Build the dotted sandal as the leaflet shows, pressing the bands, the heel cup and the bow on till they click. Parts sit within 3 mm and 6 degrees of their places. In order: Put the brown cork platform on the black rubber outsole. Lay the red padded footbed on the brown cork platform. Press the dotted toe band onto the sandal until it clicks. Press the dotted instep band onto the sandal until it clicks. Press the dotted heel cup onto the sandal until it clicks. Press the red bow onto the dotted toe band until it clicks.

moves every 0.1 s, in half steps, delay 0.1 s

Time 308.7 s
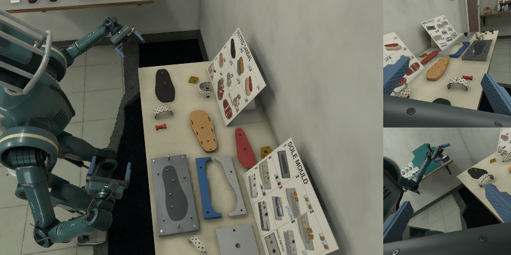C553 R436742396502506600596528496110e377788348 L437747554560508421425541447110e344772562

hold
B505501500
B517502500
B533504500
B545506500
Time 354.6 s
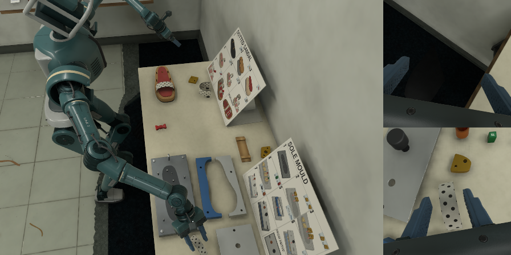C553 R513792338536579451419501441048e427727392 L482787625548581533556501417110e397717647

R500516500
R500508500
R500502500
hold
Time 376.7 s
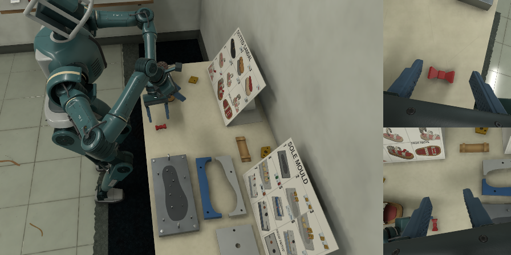C553 R496729465555581520535499406048e430712394 L470795484516582445404501472072e449727584

L500500500
hold
L500506500
L503518500
L504528499498500501500
L504534499
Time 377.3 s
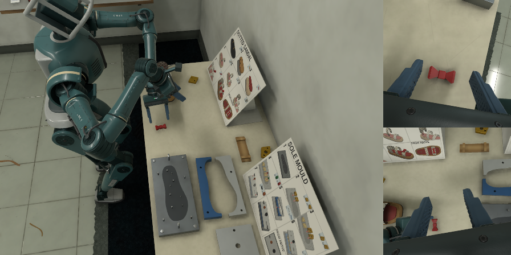C553 R496729465555581520535499406048e430712394 L471797485516582445404501472072e449729584

L504538499
L502536499500500500500
L500532500
L500524500
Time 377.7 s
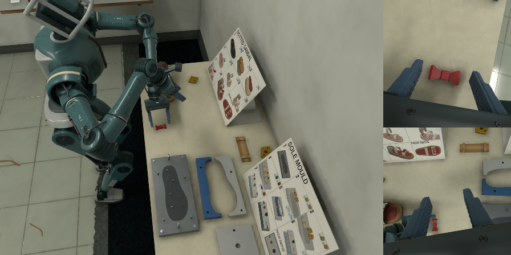C553 R496729465555581520535499406048e430712394 L471805484516582445404500472072e449734583

L500516500
hold
hold
hold
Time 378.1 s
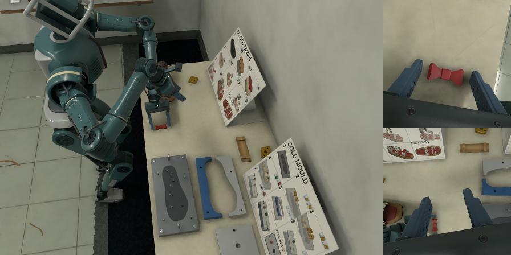C553 R496729465555581520535499406048e430712394 L471809484516582445404500472072e449737583

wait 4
L501500502500500500472
hold
L500500500
hold
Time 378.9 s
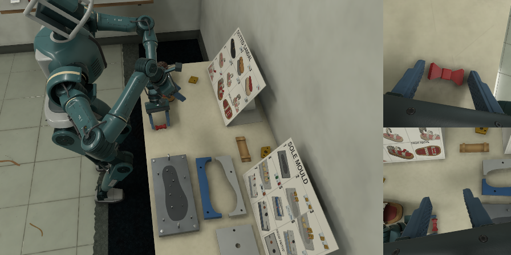C553 R496729465555581520535499406048e430712394 L471809485516582445404500472061e449736583

hold
hold
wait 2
L500474500500500500490
L500446500
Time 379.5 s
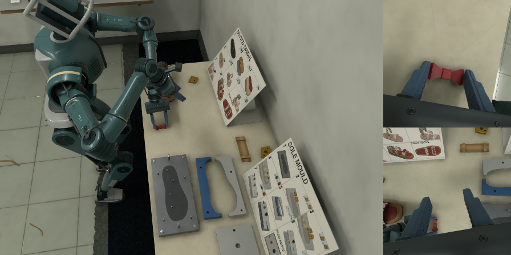C553 R496729465555581520535499406048e430712394 L471809485516582445404500472051e449736583

L500420503e504448512
Re500500500 L500408507e501438516
L502406523
L501418543501502502500
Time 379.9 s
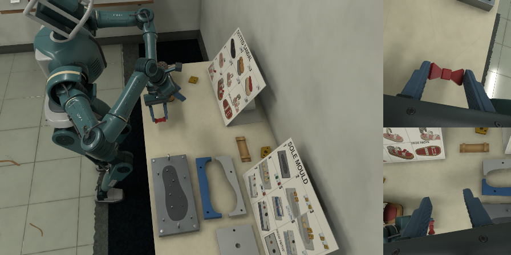C553 R496729465555581520535500406048e430712394 L471793485516582445404500472051e449726586

L503450571501504502500
L505480591500506500500
L505496599500506500500
L505500601501506502500
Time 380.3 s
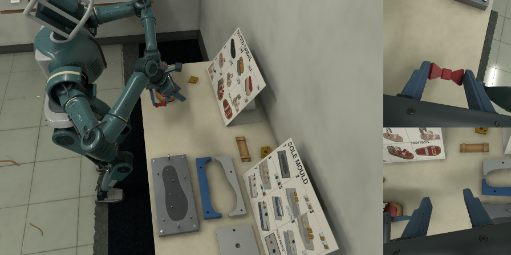C553 R496729465555581520535500406048e430712394 L472780500515582444403500475051e445720601

L505502601501506502500
L505502601500506500500
L505500601500506500500e445504575
L505504599500506500500
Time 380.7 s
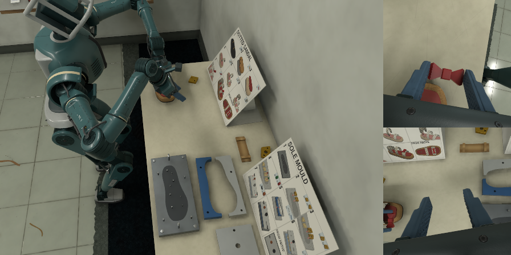C553 R496729465555581520535500406048e430712394 L473781522512582444402500479051e435722619

L503518585
L505534570501504502500
L503534539
L502526513
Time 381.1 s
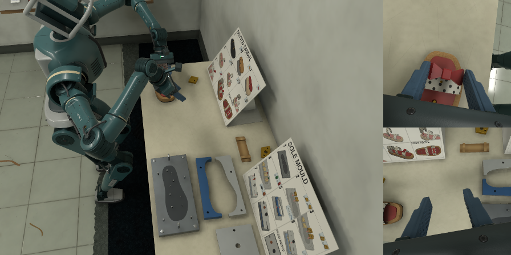C553 R495729465555581520535500406048e429712394 L473784541510582444402500483051e425725631

L501514502
hold
L500500500
hold
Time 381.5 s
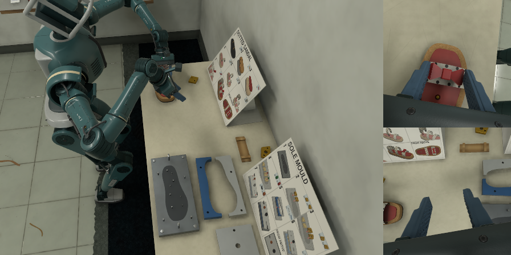C553 R496729465555581520535499406048e429712394 L474788543509582444401500483051e424727632

L500500500
L499504498
L498506497497498500500
L498510497
L500512500
L500512500
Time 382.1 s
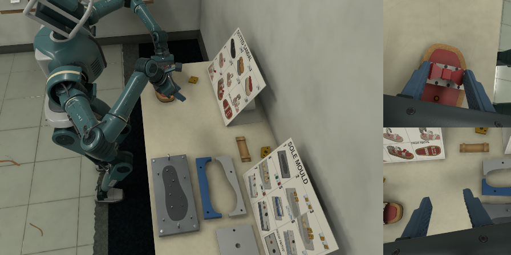C553 R496729465555581520535499406048e429712394 L473789543510582443402500482051e424728632

L500510500
L500510500
L500512500
L500512500
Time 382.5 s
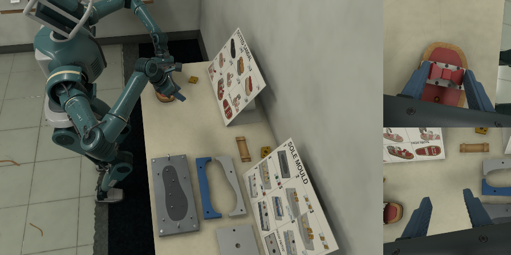C553 R496729465555581520535499406048e429712394 L473792543510582443402500482051e424729632

L500514500
L500518500
L500522500
L503502500500500500500
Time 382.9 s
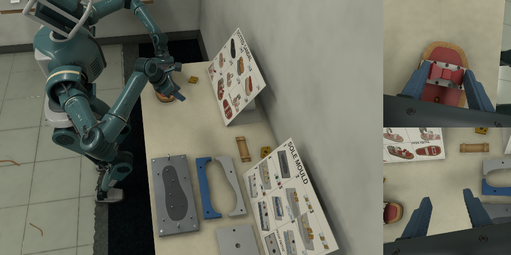C553 R495729465555581520535499406048e429712394 L473792543511581443402500482051e424729632

L500502500501500502500
hold
hold
hold
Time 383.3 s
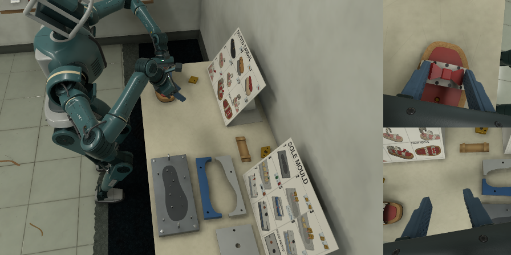C553 R496730465555581520535499406048e429712394 L473792543511581442402500482051e424730632

hold
L500502500503500500521
hold
hold
hold
